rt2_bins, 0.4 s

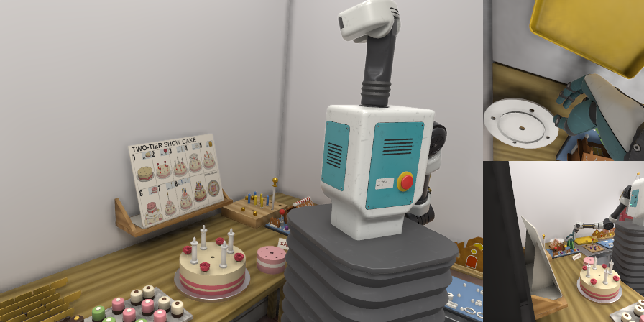R 562 -437 50, 90 11 -42, -42 -4 -91, 19, tips 15 30 124, 24 64 125, 6 64 125, -10 40 66, -21 39 60. Base. Camera -685 601 691, 90 -35 -25, -36 -93 4

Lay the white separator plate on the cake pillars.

0 145 128 123 128 128 128 203 128 128 128 128 128 128 128 128 128 128 128 128 128 128 128 128 128 128
